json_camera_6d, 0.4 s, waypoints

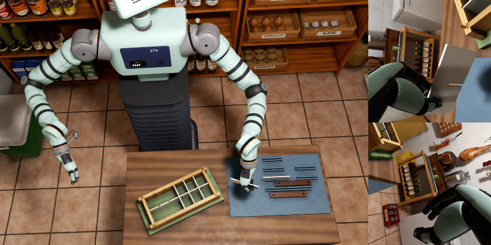R -444 219 1351, -11 77 63, 58 57 -59, 24, tips 13 21 105, 18 57 105, 3 57 105. L 265 248 1344, 47 49 73, 43 -85 30, 0, tips 13 -33 104, 18 -45 106, 3 -44 106. Base. Camera 1487, -4 -45 -89
{"right": {"position": [-0.444, 0.219, 1.351], "rotation": [0.811, -0.302, 0.502, 0.576, 0.568, -0.588], "gripper": 0.024, "thumb": [0.013, 0.021, 0.105], "index": [0.018, 0.057, 0.105], "middle": [0.003, 0.057, 0.105]}, "left": {"position": [0.265, 0.248, 1.344], "rotation": [-0.770, -0.176, 0.613, 0.431, -0.852, 0.298], "gripper": 0.000, "thumb": [0.013, -0.033, 0.104], "index": [0.018, -0.045, 0.106], "middle": [0.003, -0.044, 0.106]}, "base": [0.000, 0.000, 0.000]}

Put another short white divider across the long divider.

{"right": {"position": [-0.444, 0.219, 1.352], "rotation": [0.811, -0.303, 0.501, 0.576, 0.568, -0.588], "gripper": 0.024, "thumb": [0.012, 0.020, 0.105], "index": [0.018, 0.057, 0.105], "middle": [0.004, 0.057, 0.105]}, "left": {"position": [0.127, 0.299, 1.324], "rotation": [-0.558, -0.427, 0.711, 0.702, -0.700, 0.130], "gripper": 0.000, "thumb": [0.014, -0.043, 0.101], "index": [0.018, -0.038, 0.104], "middle": [0.003, -0.040, 0.104]}, "base": [0.000, 0.000, 0.000]}
